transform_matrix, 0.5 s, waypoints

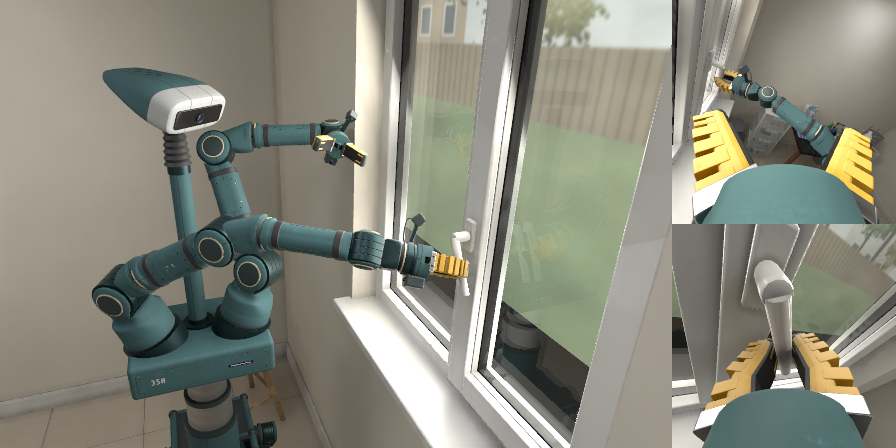R 524 518 1360, 39 90 -20, 81 -23 53, 15. L 147 397 1528, 98 -21 -7, -17 -92 36, 87. Camera 1244 -7 1807, -87 31 -38, 33 94 0
right matrix: -0.434 0.812 0.390 0.524 0.368 -0.235 0.899 0.518 0.822 0.534 -0.197 1.360; gripper: 0.015
left matrix: 0.135 -0.173 0.976 0.147 0.337 -0.918 -0.209 0.397 0.932 0.357 -0.066 1.528; gripper: 0.087

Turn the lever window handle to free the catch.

right matrix: -0.692 0.508 0.512 0.561 0.436 -0.272 0.858 0.510 0.575 0.817 -0.033 1.391; gripper: 0.006
left matrix: 0.138 -0.172 0.975 0.151 0.336 -0.918 -0.209 0.396 0.932 0.357 -0.069 1.528
